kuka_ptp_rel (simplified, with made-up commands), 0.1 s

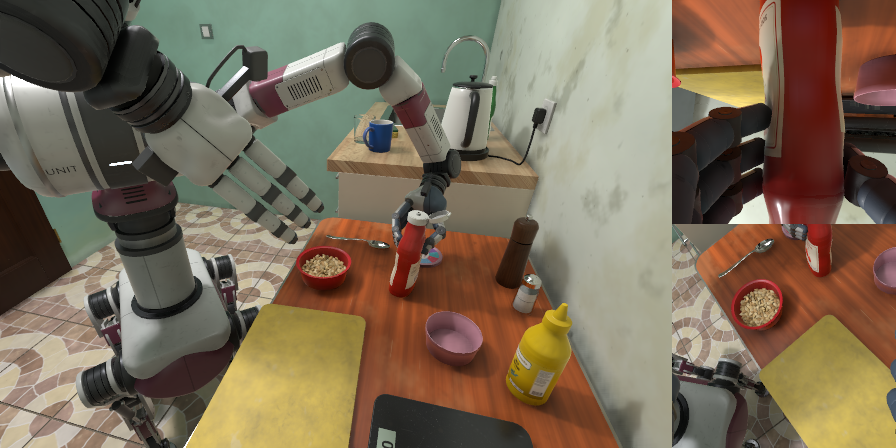R joints 136 4 75 62 -22 -72 41, 579 152 342, -31 60 -73, 95 23 -21, 126, tips 0 -75 145, 23 74 147, 0 74 147, -23 74 147. L joints 145 38 -43 87 65 -90 111, 512 489 115, 40 -77 -50, 88 47 0, 36, tips 0 37 145, 23 -16 148, 0 -16 148, -23 -15 147. Torso joints 107. Camera 940 36 496, -74 46 -49, 52 85 1

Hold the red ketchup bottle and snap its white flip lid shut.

R: PTP_REL {A1 -0.68, A2 0.08, A3 -1.12, A4 0.80, A5 1.58, A6 4.48, A7 3.99}
L: PTP_REL {A1 1.10, A2 -0.77, A3 -0.70, A4 0.98, A5 -0.08, A6 -0.11, A7 0.15}
L: GRIP(14.7)
L: SET_thumb({thumb_x 0.0, thumb_y -4.5, thumb_z -1.1})
L: SET_index({index_x 0.0, index_y 2.2, index_z -1.0})
L: SET_middle({middle_x 0.0, middle_y 2.2, middle_z -1.0})
L: SET_ring({ring_x 0.0, ring_y 3.1, ring_z -1.1})
